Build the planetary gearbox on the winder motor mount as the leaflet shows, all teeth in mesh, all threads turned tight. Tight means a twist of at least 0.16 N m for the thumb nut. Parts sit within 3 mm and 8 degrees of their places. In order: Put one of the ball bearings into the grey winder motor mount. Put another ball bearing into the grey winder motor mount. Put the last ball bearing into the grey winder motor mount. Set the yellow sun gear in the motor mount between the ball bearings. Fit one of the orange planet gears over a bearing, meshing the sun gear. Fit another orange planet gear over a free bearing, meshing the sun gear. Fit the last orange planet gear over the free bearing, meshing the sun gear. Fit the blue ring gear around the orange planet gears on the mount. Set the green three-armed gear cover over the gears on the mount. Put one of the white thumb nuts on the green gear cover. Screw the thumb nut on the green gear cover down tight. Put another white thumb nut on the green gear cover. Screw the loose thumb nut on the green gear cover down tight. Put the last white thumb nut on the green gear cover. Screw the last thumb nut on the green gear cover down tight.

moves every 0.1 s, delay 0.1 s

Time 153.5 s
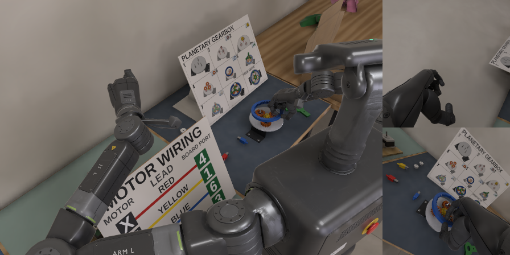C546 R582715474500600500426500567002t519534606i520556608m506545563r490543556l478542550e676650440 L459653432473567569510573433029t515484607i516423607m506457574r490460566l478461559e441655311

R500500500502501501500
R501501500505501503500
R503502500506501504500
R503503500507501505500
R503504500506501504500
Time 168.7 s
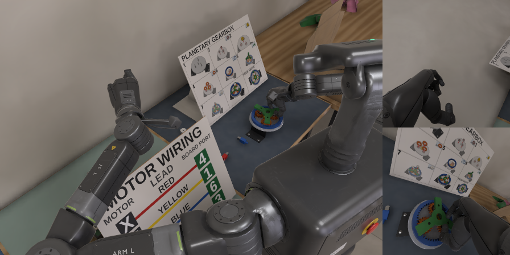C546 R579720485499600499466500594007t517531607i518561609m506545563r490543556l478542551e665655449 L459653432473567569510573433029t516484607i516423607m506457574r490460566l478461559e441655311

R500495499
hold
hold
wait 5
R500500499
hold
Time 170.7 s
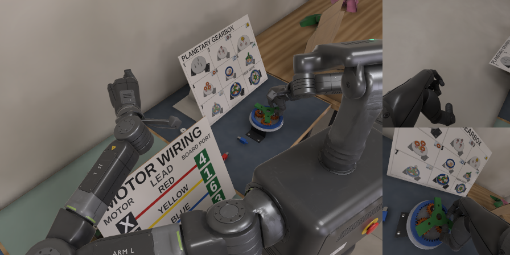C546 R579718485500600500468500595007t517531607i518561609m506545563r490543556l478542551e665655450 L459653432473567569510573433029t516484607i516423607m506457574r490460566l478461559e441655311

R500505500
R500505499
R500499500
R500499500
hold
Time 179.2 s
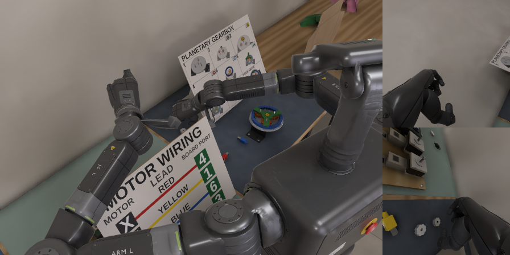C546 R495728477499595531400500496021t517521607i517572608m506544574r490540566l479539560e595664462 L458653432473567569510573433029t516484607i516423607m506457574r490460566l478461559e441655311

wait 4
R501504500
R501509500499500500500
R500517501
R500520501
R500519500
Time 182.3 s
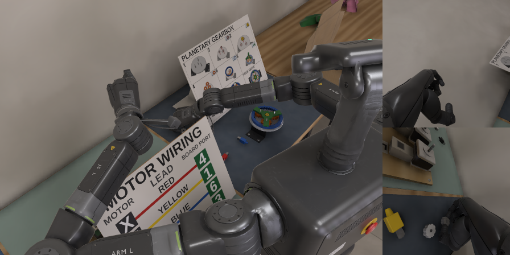C546 R494738477499595530400500496008t518530607i518562609m506544569r491540561l480539555e594669460 L458653432473567569510573433029t515484607i516423607m506457574r490460566l478461559e441655311

Rt499502499i500495497m500500497l500500498
R501498499m500500497l500501498
R501494499m500501498r500501499l500501499
R501489500i501494497r500502499
R503482501
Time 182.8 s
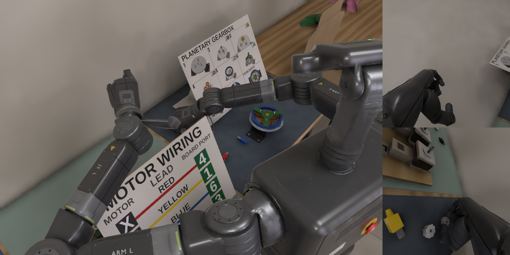C546 R494737477499595530400500496009t518530607i518563609m506544565r490540558l479540553e594669460 L458653432473567569510573433029t516484607i516423607m506457574r490460566l478461559e441655311

R506475501e507484506
R513469501500499500500
R522466503
R533468504
R543470506500498500500r500501500l500501500
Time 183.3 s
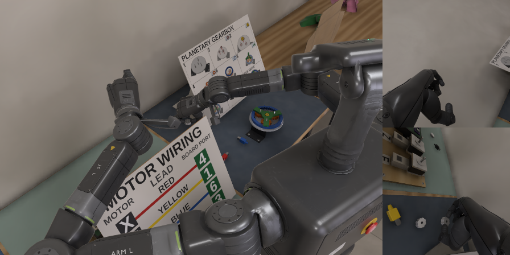C546 R500724478498595531400500495009t518530607i518563609m506545564r490541558l479540553e599662463 L458653432473567569510573433029t516484607i516423607m506457574r490460566l478461559e441655311

R549472507t499503498i501493497r500501499l500501499
R552474507500497500500t500504498i502492496m500500499
R552476507t500505498i502491496r500501498l500501499e551483500
R553479508499498499500t500506497i502491495e550482497
R553484508499498499500i502490495m500500499l500501499
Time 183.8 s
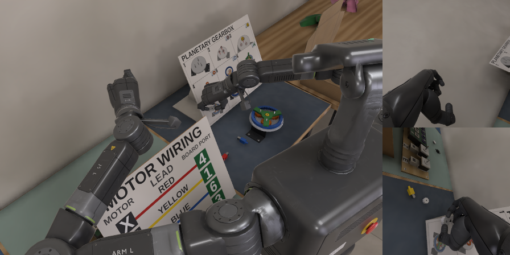C546 R523712481497595531400500491009t518530607i518562609m506545564r490543557l478541552e623654466 L458653432473567569510573433029t516484607i516423607m506457574r490460566l478461559e441655311

R554489507i501490495
R555493507500498500500
R557498508500498500500
R556501508500498500500
R553502507t499504498i501492496
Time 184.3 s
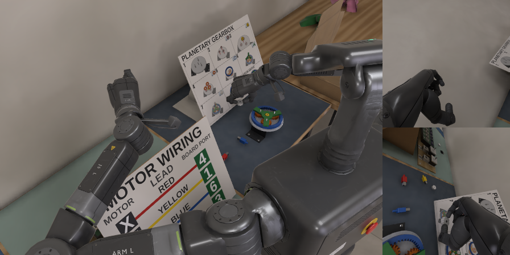C546 R549708486496595531401500488009t518530607i518562609m507545563r490543556l478542551e647650460 L459653432473567569510573433029t515484607i516423607m506457574r490460566l478461559e441655311

R546503506500499500500t499502499i501494497
R537505505m500500501r500500501l501499501
R524507504499499499500
R513508502m500500502
R505508501
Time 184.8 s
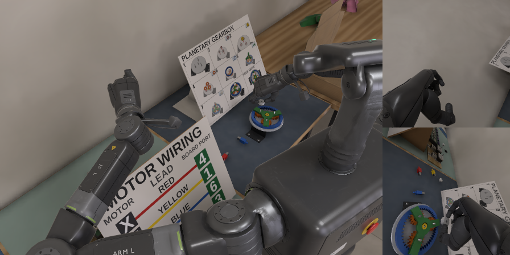C546 R567711488496595531401500487009t518530607i518562609m506545564r490543557l479541552e663650452 L459653432473567569510573433029t515484607i516423607m506457574r490460566l478461559e441655311

R502507500
R500505500
R500503499r500499501l500500501
hold
R500500499
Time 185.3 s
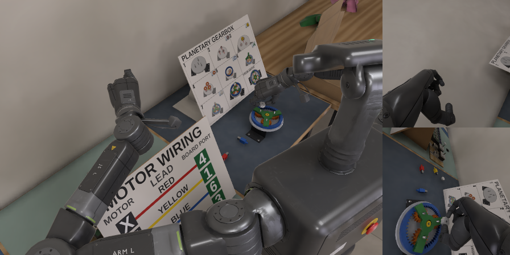C546 R568714489496595530401500487009t518529607i518562609m506545565r490542557l478541552e663651451 L459653432473567569510573433029t515484607i516423607m506457574r490460566l478461559e441655311

hold
hold
hold
hold
R499499499
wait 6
R500499500501500500500
R500499500501500498500
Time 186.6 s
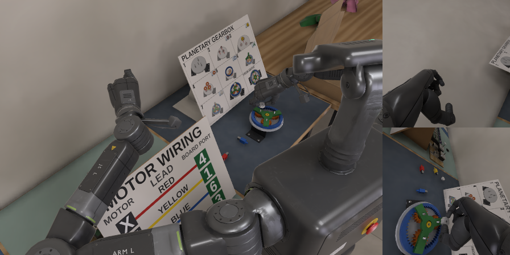C546 R567714488496595530401500487009t518529607i518562609m506545565r490542558l478541553e663651451 L459653432473567569510573433029t515484607i516423607m506457574r490460566l478461559e441655311

R500501500501500497500
R500502499
R500504499
R500504499e499498501
R500504500
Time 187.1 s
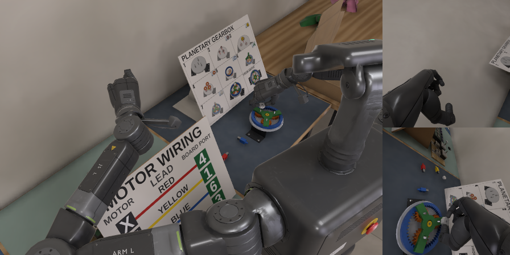C546 R568715488499595531401503487009t518529607i518562609m506545565r490542558l478541553e662651452 L459653432473567569510573433029t515484607i516423607m506457574r490460566l478461559e441655311

R500504500
R500505499
R500505499
R500504499
R500503500
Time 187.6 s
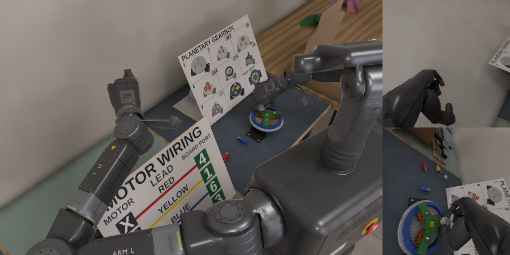C546 R568718488499595531401503487009t518529607i518562609m506545565r490542558l478541553e662651452 L459653432473567569510573433029t515484607i516423607m506457574r490460566l478461559e441655311

hold
R500502500
Rt498502498i501493496
R500499500
Rt499503499i502492496m500500499r499501499l500500499
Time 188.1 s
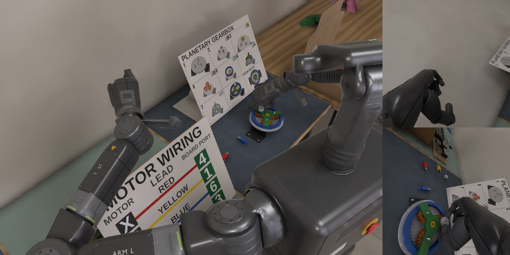C546 R567719488499595531401503487009t517530606i518563609m506545565r490542558l478541553e661652452 L459653432473567569510573433029t516484607i516423607m506457574r490460566l478461559e441655311

hold
Rm500500498r500501498l500501499
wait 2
Ri501493496
R501499499t500501499i500496498
Rt500499500i500501500
hold
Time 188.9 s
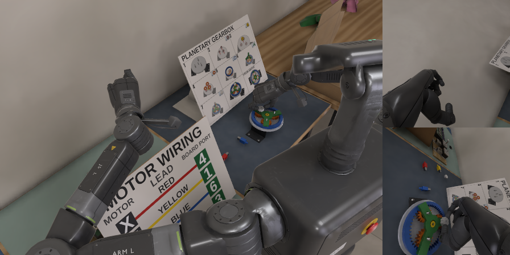C546 R567718488499595531401503487009t517530607i518563609m507545563r490543556l478542551e661652452 L459653432473567569510573433029t516484607i516423607m506457574r490460566l478461559e441655311

Rt500498500i500502500
Rt500497500i500502500
Rt500496500i500503500
Rt500498500i500504499m500500501r500499501l500499501
Ri499503499m500499505r500498504l500498503
Rm500500506r500499503l500499503
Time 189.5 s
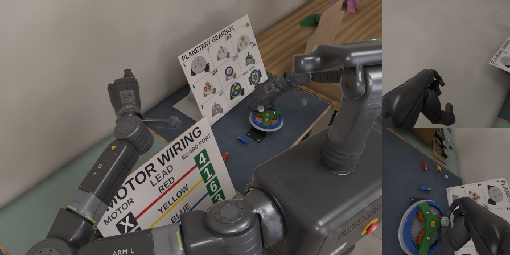C546 R568718488499595531401503487016t517525607i518568608m507545563r490542557l478541552e662652452 L459653432473567569510573433029t516484607i516423607m506457574r490460566l478461559e441655311

Rm500500506r500499507l501499505
R500499500499502500500m500500506r500499505
R500499500498505501500m500499505r500499505l500500503
R500499500497510502500l500500502
R500500499495515502500r500500502
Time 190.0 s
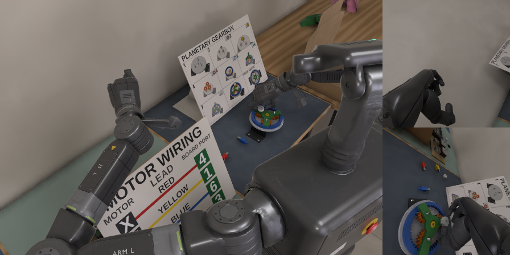C546 R568718488499596529400502491015t517526607i517569608m507544573r490540565l478540558e661652452 L459653432473567569510573433029t516484607i516423607m506457574r490460566l478461559e441655311

R500500499494517503500m500500501l501499502
R500500500494518503500
R500499500494519503500
R500499500494519502500
R500499500494519503500
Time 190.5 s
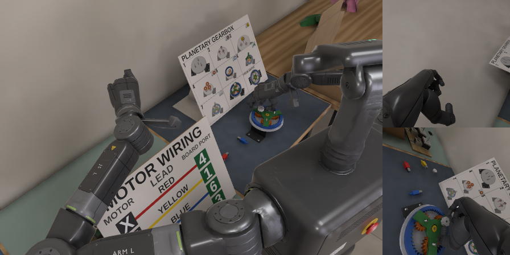C546 R568719488502598520402498520015t517526607i517569608m506543574r490540566l479539560e662652452 L459653432473567569510573433029t515484607i516423607m506457574r490460566l478461559e441655311

R500500500494518503500
R501500500494518503500
R500500500494518503500
R500499500493519503500
R500500499493519502500
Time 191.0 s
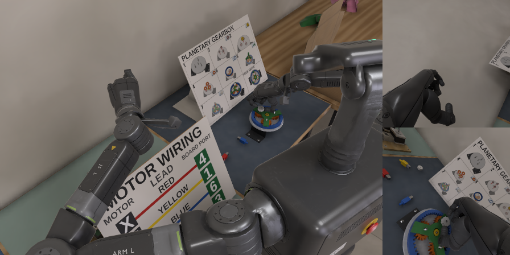C546 R568719488502600509413497548015t517526607i517569608m506544574r490540566l479539560e662654452 L459653432473567569510573433029t516484607i516423607m506457574r490460566l478461559e441655311

R501500500494517502500
R501499500496513502500
R501499500498508501500
R500499499499504500500
hold
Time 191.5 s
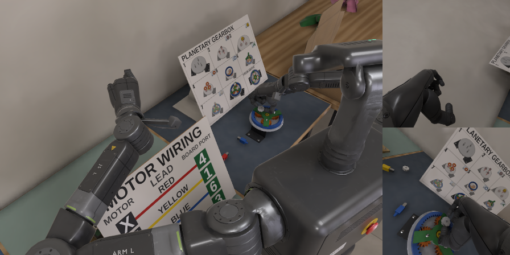C546 R568719488500600501425499566015t517526607i517569608m506544574r490540566l479539560e661655452 L459653432473567569510573433029t516484607i516423607m506457574r490460566l478461559e441655311

hold
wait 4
R503500499t500502499i500498499
R506501498t500504498i500495498m500500498r500500498l500500498
R509501500t500501499i500498499m499500500r499500500l500500499
R510500502t500500501i500500501l500500501
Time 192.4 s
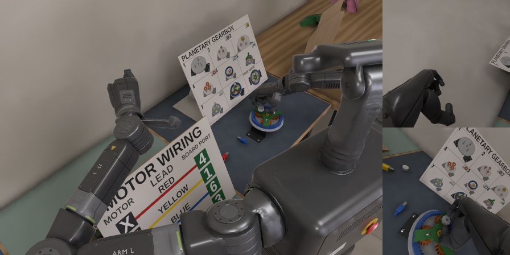C546 R569720487500600501426500567012t517528605i517567607m506544573r490540565l479539559e662655452 L459653432473567569510573433029t515484607i516423607m506457574r490460566l478461559e441655311

R512500501m500500501r500500501l500500501
R512500500t500499501
R504500503i500497499e501496500
R493500509
R484499513
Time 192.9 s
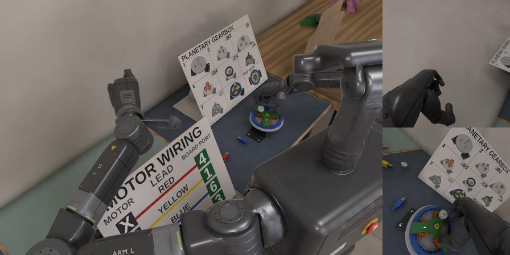C546 R572720489500600501426500567014t517527607i517568608m506543574r490540566l479539560e664654450 L459653432473567569510573433029t515484607i516423607m506457574r490460566l478461559e441655311

R484499513
R490499505i500501500
R496499496
R498499489500500501500t502502499
R496499487t503501499
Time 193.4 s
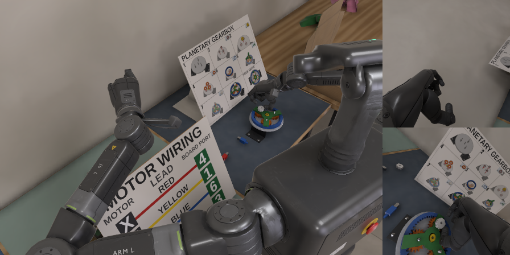C546 R568720492501600501426500567014t514526607i517567608m506543574r490540566l479539560e659654453 L459653432473567569510573433029t516484607i516423607m506457574r490460566l478461559e441655311

R491498487t505501499
R487498490
R485498495t506502499
R485498499
R494498497t502504498
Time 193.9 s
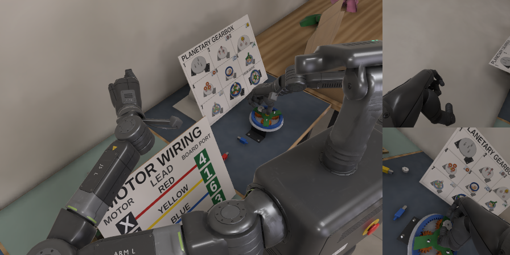C546 R565720488500600500426500567016t519524607i517568608m506543574r490540566l479539560e659655454 L459653431473567569510573433029t516484607i516423607m506457574r490460566l478461559e441655311

R506499491t500504498
R516499486t499504499
R518499486t498500500
R511499494t497499501
R503499503i500499500
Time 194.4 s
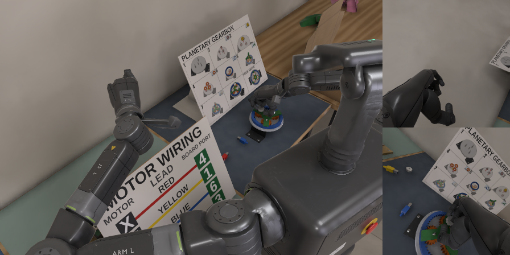C546 R568719484499600501426499567013t519528606i517570609m506544574r490540566l479539560e662655452 L459653432473567569510573433029t516484607i516423607m506457574r490460566l478461559e441655311

R502500509i500495499
R505500512i500496499
R509500511
R512500508i500496499
R513500503
